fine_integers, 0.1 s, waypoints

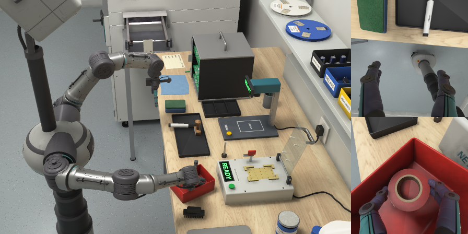R 493 -117 923, 21 61 -77, 94 -33 0, 59, tips 0 -37 96, 8 33 97, -8 34 97. L 380 270 1045, 0 0 -100, 0 -100 0, 83, tips 0 50 96, 8 -49 97, -8 -49 97. Camera 275 -1285 2121, 10 79 -60, 99 -12 1
49280,-11737,92344,-21462,-15179,-7825,5898,0,-3659,9615,760,3320,9690,-760,3417,9704,38026,27006,104485,-31415,8,6,8320,0,5003,9599,760,-4935,9670,-760,-4935,9670

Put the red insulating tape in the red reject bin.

49262,-11722,92457,-21442,-15187,-7863,6593,0,-4016,9616,760,3620,9690,-760,3716,9705,38033,26981,104460,-31416,7,2,8320,0,4903,9599,760,-4835,9670,-760,-4835,9670
